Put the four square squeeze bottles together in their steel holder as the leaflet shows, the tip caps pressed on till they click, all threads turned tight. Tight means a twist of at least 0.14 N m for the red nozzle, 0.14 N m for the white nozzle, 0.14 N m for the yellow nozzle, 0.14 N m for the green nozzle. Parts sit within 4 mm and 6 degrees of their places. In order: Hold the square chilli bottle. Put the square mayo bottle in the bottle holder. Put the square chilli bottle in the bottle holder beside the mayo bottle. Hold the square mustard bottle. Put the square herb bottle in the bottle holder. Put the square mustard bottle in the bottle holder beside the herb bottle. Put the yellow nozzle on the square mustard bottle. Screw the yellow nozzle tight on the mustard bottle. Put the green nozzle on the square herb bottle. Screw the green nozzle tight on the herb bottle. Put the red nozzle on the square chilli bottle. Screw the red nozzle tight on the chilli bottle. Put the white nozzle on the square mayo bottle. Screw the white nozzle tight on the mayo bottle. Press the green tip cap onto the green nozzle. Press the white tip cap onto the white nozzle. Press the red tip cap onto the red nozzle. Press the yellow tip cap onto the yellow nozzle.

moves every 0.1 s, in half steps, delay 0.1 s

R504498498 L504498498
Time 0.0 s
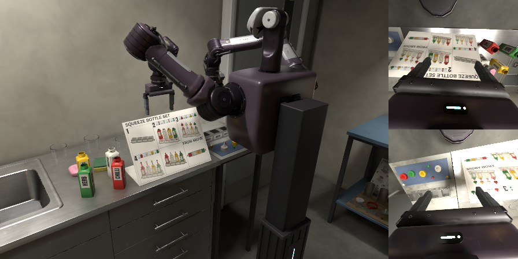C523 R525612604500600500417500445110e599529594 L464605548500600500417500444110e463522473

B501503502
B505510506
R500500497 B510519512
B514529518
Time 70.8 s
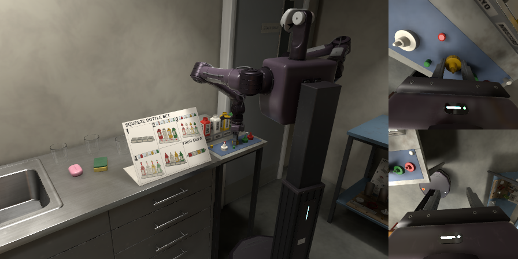C523 R639637670500600500579500561064e706542651 L566684632500600500533500594038e511572604

L493456515500484500500
L487424527500472500500
L484400537500464500500e491448487
L481388545500458500500e494440487
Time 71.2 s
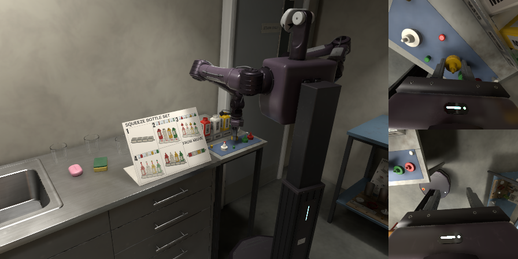C523 R639637671500600500579500561064e706542651 L564675636500600500522500598038e510568602

L481384545500458500500e500440488
L481384545500458500500e509428489
L480386547500454500500e520418491
L480402551500436500500e528426497
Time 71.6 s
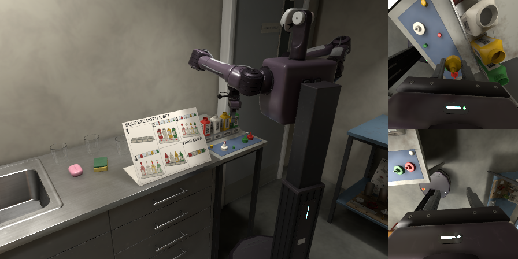C523 R639637670500600500579500561064e705542651 L560650646500600501490499599038e509553599

L477424554500420500500e532448506
L477458552498410499500e528478515
L480486547500408500500e527492522
L483500539500418500500e521506523
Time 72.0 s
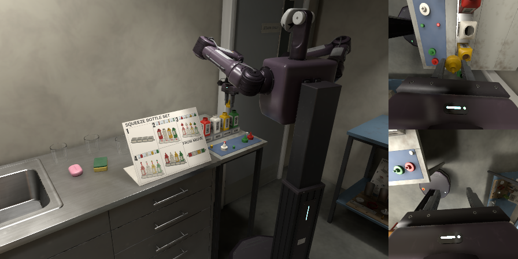C523 R639637670500600500579500561064e705542651 L555633658500600500437500578038e515541599

L485502531502432501500e513516520
L490510520502450501500e508520517
L491514514500464500500e508520517
L494516506500480500500e504516512
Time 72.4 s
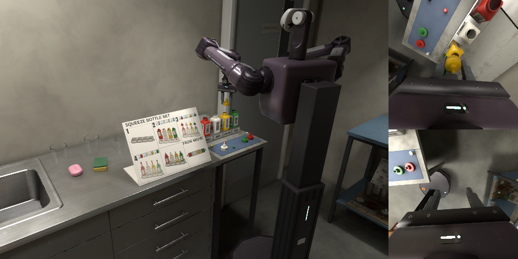C523 R639638671500600500579500561064e706542651 L552634666500600500406500535038e517543603

L497518501e504512509
L499512497
L500506496
hold
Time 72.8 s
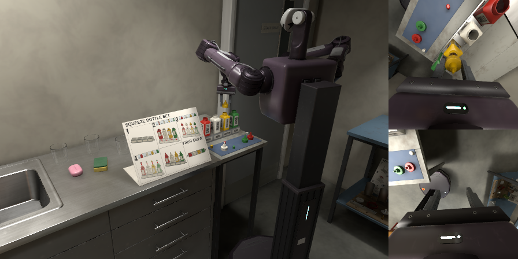C523 R639637671500600500579500561064e706542651 L552638667500600500404500527038e518546604

hold
hold
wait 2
L499498497500498500500
hold
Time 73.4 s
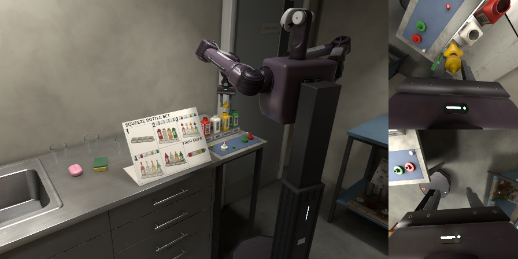C523 R639637670500600500579500561064e706542651 L552638667500600500404500527038e518546604

hold
L499518497
L498534499
L498536499
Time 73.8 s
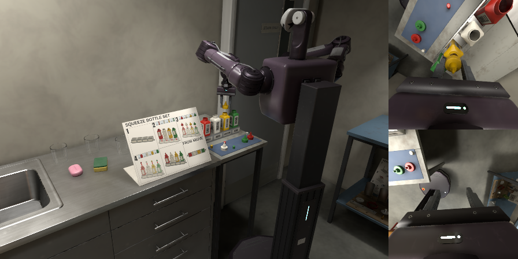C523 R639637670500600500579500561064e706542651 L552641667500600499403500526038e518547605

L497532498
L498524496
L500518496
L500514496
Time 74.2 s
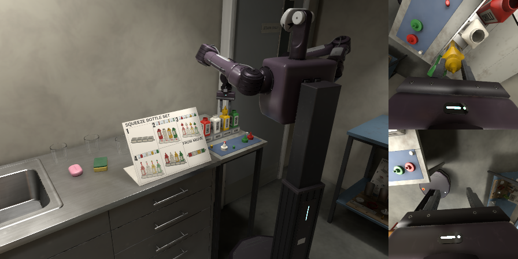C523 R639638671500600500579500561064e706542651 L552647667500600500403500526038e518551606

L499512497
hold
L499502497
hold
hold
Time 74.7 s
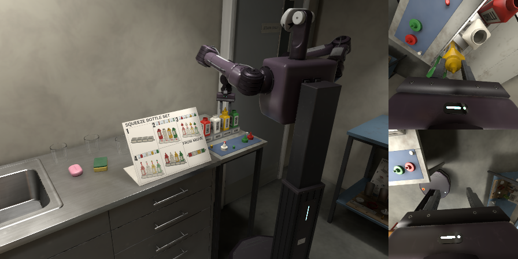C523 R639637670500600500579500561064e705542651 L552649667500600500403500526038e518552607

L499502497501548498500e510490504
L499502497501594498500
L499502497501610498500e518474505
L499502497500610500500
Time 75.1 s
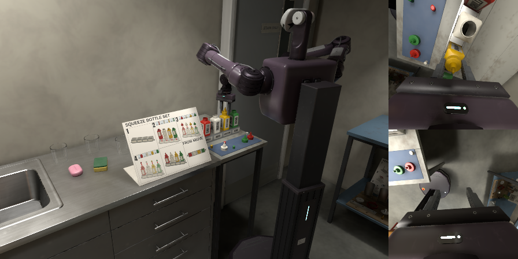C523 R639637670500600500579500561064e705542651 L551649667500600500424500565038e519550606

L499502497500610500500
L500502496501610498500e510494504
L500502496501612498500e501506503
L499502497501612498500
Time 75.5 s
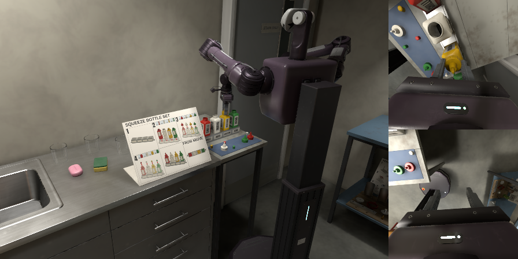C523 R639638670500600500579500561064e705542651 L552649667500600500497500600038e522545607

L499502497500610500500e504504505
L500502496500610500500e500512504
L500502496500610500500e501506503
L499502497500612500500e504504505
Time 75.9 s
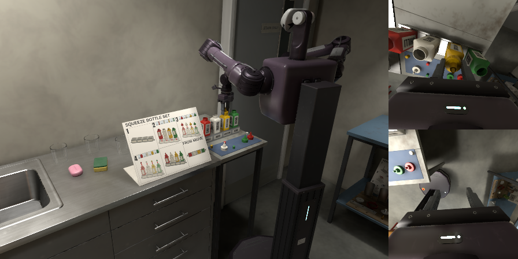C523 R639637670500600500579500561064e706542651 L552649667500600500579500561038e522545607

L499502497500612500500e504504505
L499502494500610500500e502504504
L499502494500610500500e502506504
L498502496498612499500e502506504
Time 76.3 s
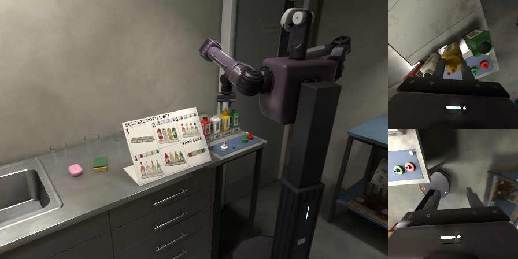C523 R639637670500600500579500561064e706542651 L552649667499600500600501492038e522545607

L498502496498610499500
L498502496500610500500e504502505
L498502496500610500500e498512503
L498502496500602500500e502506504
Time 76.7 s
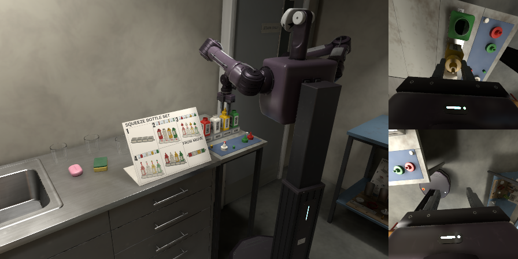C523 R639637670500600500579500561064e706542651 L552650667500600500561500421038e522545607

L498502496500564500500
L499502497500524500500
hold
hold
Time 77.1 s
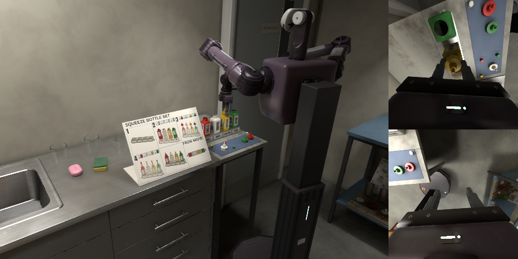C523 R639637670500600500579500561064e705542651 L552650667500600500526500403038e522544607

L499498497
hold
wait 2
L499500497500500500510
L499500497500500500509
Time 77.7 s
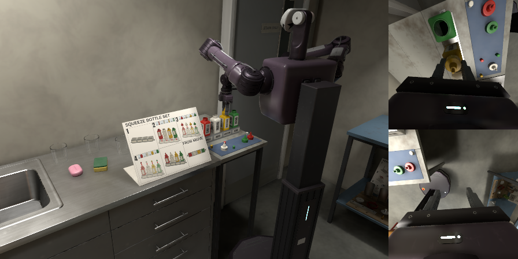C523 R639637670500600500579500561064e706542651 L552650667500600500526500403038e522544607

hold
hold
L498498496500496500500
L498500496500462500500
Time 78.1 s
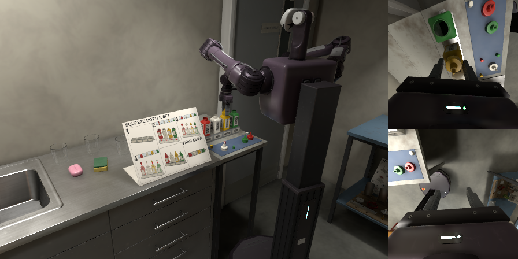C523 R639637671500600500579500561064e706542650 L552650667500600500526500404047e522544607

L499500497500420500500
L499500497500396500500
L498500496502390501500
L498500496502390501500
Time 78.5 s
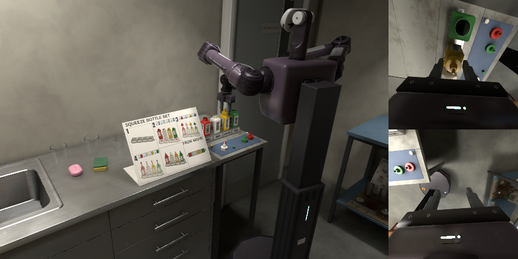C523 R639637670500600500579500561064e706542650 L552650667500600499577500436047e520549607

L499500497500392500500
L499500497500392500500e497526505
L500498496500390500500
L499498497500390500500e501508503
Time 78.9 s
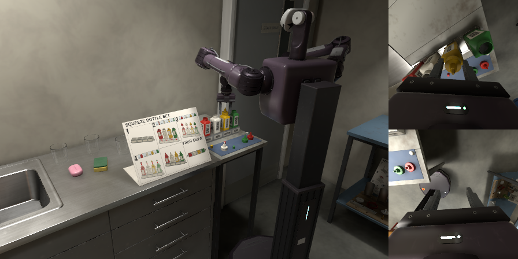C523 R639637670500600500579500561064e706542650 L552650667500600500599500514047e517555607

L499500497500390500500e506504506
L499498497500390500500e505498503
L500498496500390500500
L499498497500392500500e506504506
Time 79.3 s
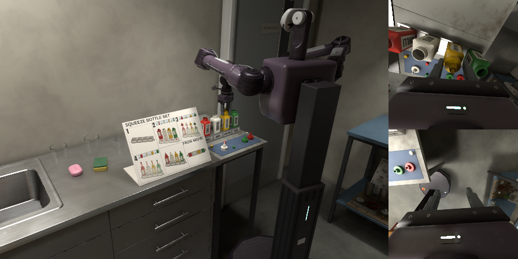C523 R639638670500600500579500561064e706542650 L552650667500600500555500583047e516556606

L499500497500392500500e506502506
L499498497502390501500e505496503
L499500494500390500500
L499498497500390500500e506504506
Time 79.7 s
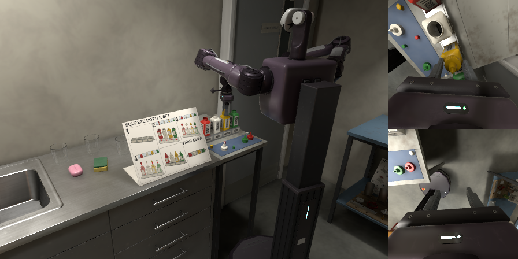C523 R639638670500600500579500561064e706542651 L552650667500600500476500597047e516556606

L499500497500390500500e507494504
L499498497500392500500e507496504
L500500496500394500500e506506506
L499498497500428500500
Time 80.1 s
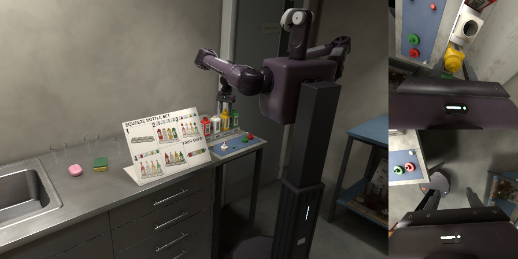C523 R639638670500600500579500561064e706542651 L552650667500600500412500547047e516556606

L498498496500472500500
hold
hold
L499498497500500500481
hold
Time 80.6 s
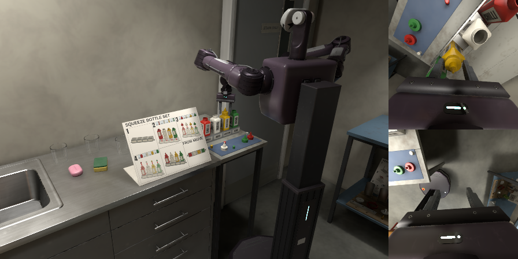C523 R639637670500600500579500561064e706542651 L552650667500600500403500526047e516557606

hold
hold
hold
hold
L500500496500504500500
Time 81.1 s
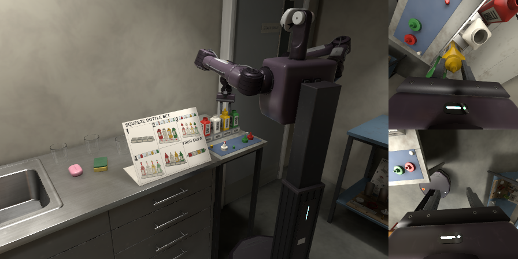C523 R639637670500600500579500561064e706542651 L552650667500600500403500526038e516557606

L500500496500538500500e508486503
L499500497501582498500
L499500497499604497500
L499500497500608500500e517476506
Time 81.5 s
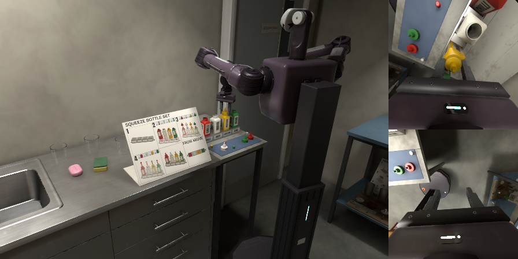C523 R639637670500600500579500561064e706542651 L552650667500600500416500555038e517554606

L499500497500608500500
L499500497500610500500
L499500497500610500500e521472504
L498500496500608500500e514484504
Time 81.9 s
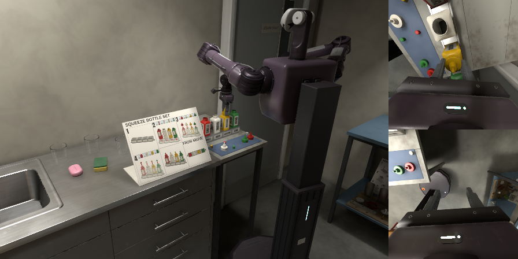C523 R639637670500600500579500561064e706542651 L552650667500600500484500599038e520548607

L498500496500610500500
L498500496500610500500e505500503
L499500497500610500500e502506504
L498500499500610500500e504504505
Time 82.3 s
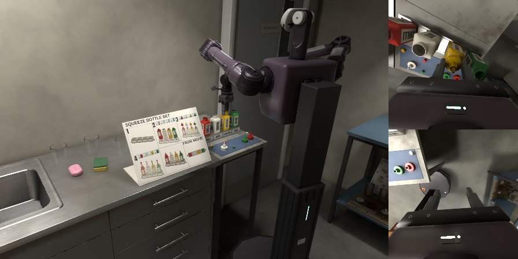C523 R639638670500600500579500561064e705542651 L552650667500600499562500578038e522545607

L498500499503610499500e506504506
L498500499503610499500e500502500
L498500499503608499500e502506504
L498500499503608499500e501504503
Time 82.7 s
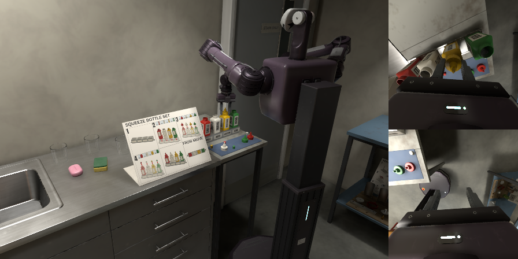C523 R639637670500600500579500561064e705542651 L552650667500600499600500506038e522545607

L498500499503610499500e501504503
L498500499503610499500e502504504
L500500500503610499500e501506503
L500500500503606499500
